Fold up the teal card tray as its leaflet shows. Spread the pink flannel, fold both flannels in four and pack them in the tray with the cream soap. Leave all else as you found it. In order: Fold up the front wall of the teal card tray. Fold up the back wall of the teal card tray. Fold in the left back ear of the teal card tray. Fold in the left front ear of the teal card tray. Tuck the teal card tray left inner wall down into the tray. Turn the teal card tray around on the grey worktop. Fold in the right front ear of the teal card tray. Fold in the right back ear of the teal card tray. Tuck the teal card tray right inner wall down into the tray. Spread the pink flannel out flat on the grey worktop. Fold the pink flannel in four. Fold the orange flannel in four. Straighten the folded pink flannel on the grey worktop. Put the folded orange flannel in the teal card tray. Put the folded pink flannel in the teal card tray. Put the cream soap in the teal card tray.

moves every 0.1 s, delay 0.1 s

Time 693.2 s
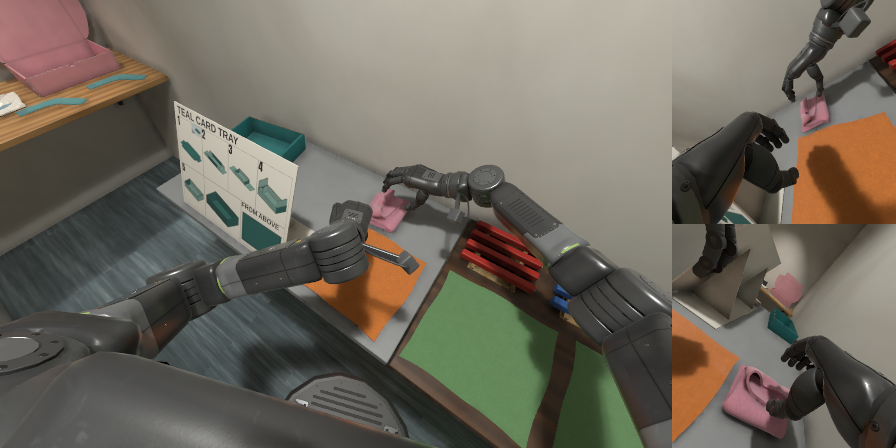C553 R541637376464589526425455549064t515507624i521587625m504587625r488587622l472589609e596591281 L510623336498597525473524407040t515481624i521426625m504426625r487425622l472423609e432615299 E514552

hold
Rr500501500l500501500
hold
hold
R496502499t500499500i500502500m500501500r500502500l500501500
R492505499t500498500i500503500m500502500r500503500l500502499
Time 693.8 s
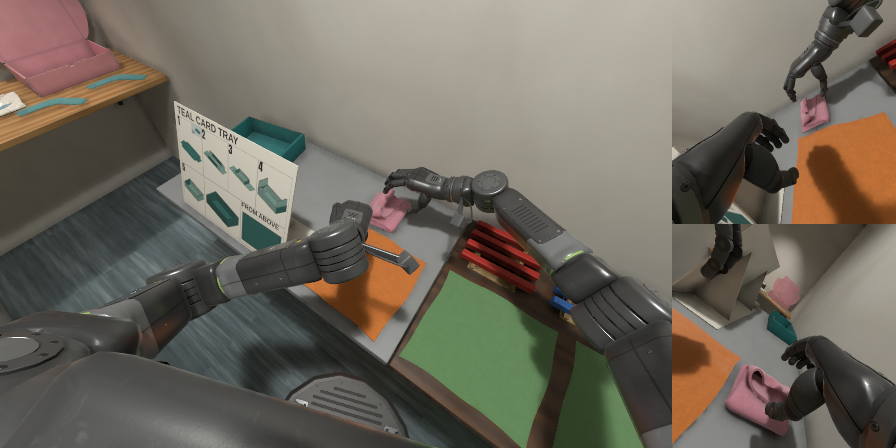C553 R541637375462588527426453548070t515504624i521589625m504589625r487589622l473591608e597593279 L510623336498597525473524407040t515481624i521426625m504426625r487425622l472423609e432615299 E514552

R489507499m500502500
R489507500500501500500t500498500i500502500m500502500r500502500l500502499
R489507500t500498500i500502500m500502500r500502500
R490507500t500497500i500502500m500502500r500502500l499505498
R492506501i500502500m500502500r500502500
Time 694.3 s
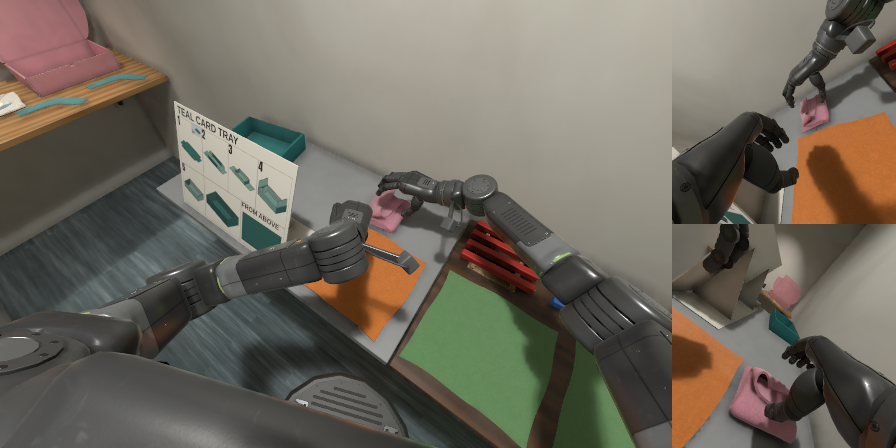C553 R537640375462588528426453549075t515502624i521592625m504592625r487593622l473591608e594595280 L510623336498597525473524407040t515481624i521426625m504426625r487425622l472423609e432615299 E514552

R493506501500501500500t500498500i500502500m500503500r500502500l499505498
R494506502m500502500
R494506501t500498500i500502500m500502500r500502500
R494506501501501500500
R495506501t500498500i500502500m500502500r500502500l500503499
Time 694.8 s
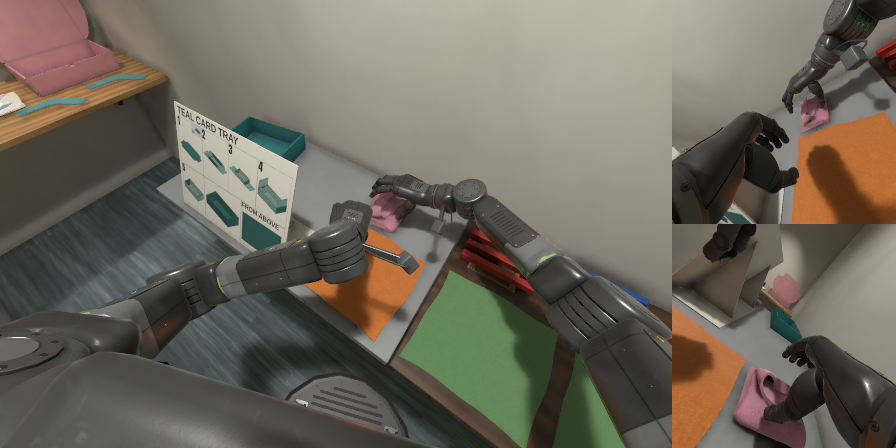C553 R534644376462588528427453550081t515499624i521595625m504595625r487596622l473595607e591596281 L510623336498597525473524407040t515481624i521426625m504426625r487425622l472423609e432615299 E514552

R495505502500501500500
R495504502e494499504
R493504502e493499505
R493504503e492499504
R493502503
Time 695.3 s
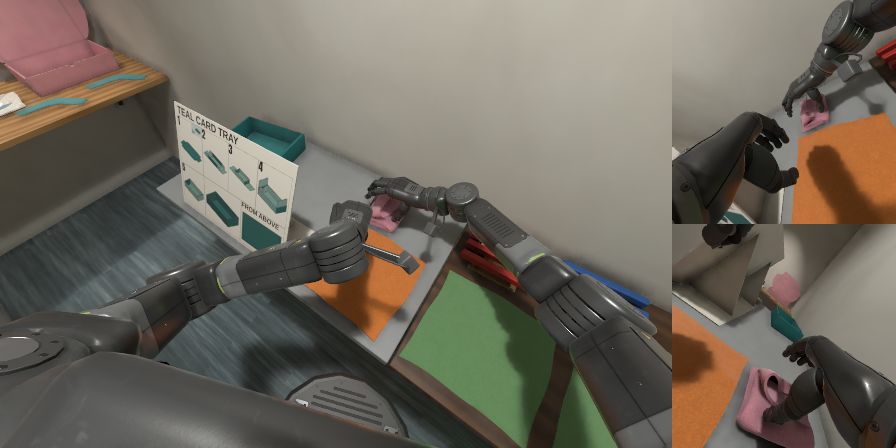C553 R531647378463588528427453550085t515497624i521597625m504597625r487597622l473598606e588597282 L510623336498597525473524407040t515481624i521426625m504426625r487425622l472423609e432615299 E514552

R495500503
R495498502
R496498502
R496498502
R496499503
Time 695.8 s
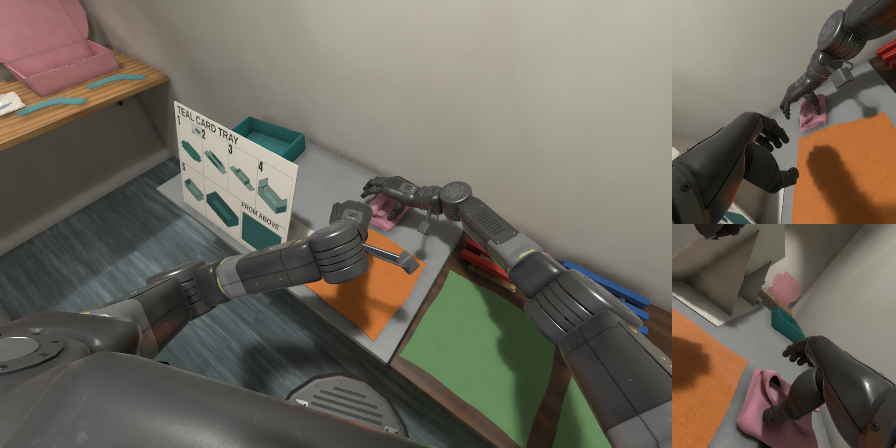C553 R529648379463588528427453550086t515496624i521597625m504597625r487597622l473598606e584597284 L510623336498597525473524407040t515481624i521426625m504426625r487425622l472423609e432615299 E514552

R495499503
R495498503
R495497503
R495497503
R494496503
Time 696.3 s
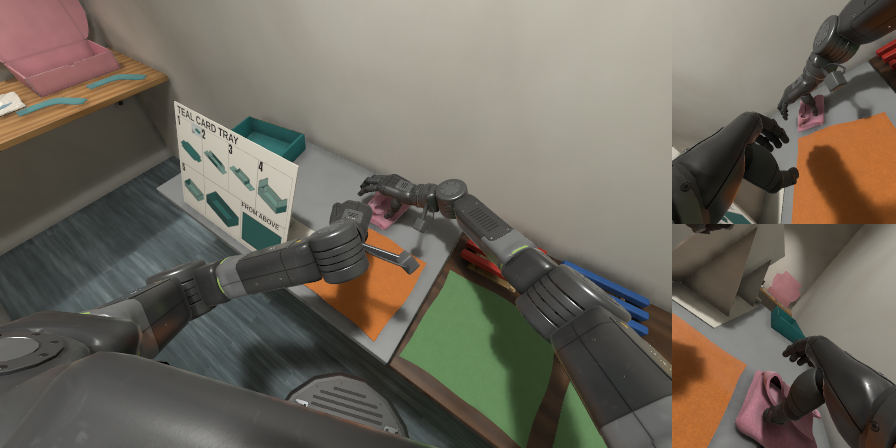C553 R527647381463588528427453550086t515496624i521597625m504597625r487597622l473598606e582596285 L510623336498597525473524407040t515481624i521426625m504426625r487425622l472423609e432615299 E514552

R495496503
hold
hold
hold
R499497500
R499496500
